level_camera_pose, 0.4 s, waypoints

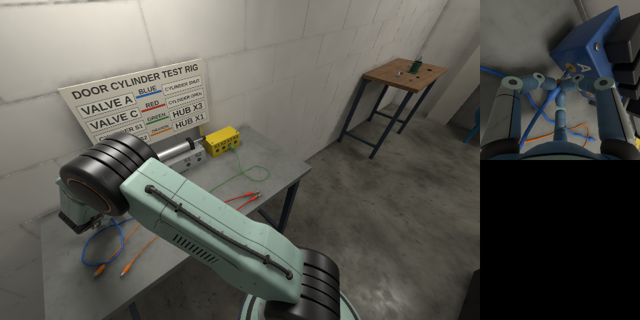R -512 658 427, -34 76 56, 54 -33 78, 10, tips 0 -14 133, 8 4 131, -12 8 133. Base. Camera 704, 0 68 73, 100 0 0
R372664357466576556554467578010t500500500i500500500m500500500 B500500500

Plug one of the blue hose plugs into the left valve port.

R371664359466575556554467577000t500506496i499500500m504494497
